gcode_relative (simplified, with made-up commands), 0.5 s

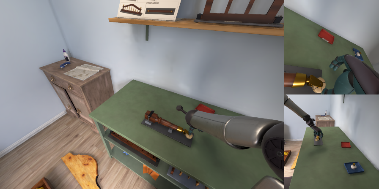R 515 114 108, 1 0 -100, 89 -45 1, 60, tips 15 9 124, 23 84 125, 7 84 125, -10 40 66, -21 39 59. Base. Camera 16 197 705, 68 38 -63, 49 -87 0

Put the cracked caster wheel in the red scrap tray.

G91 G1 X-6.3 Y9.6 Z-6.5 A-0.2 B-0.2 C0.5 S59.5
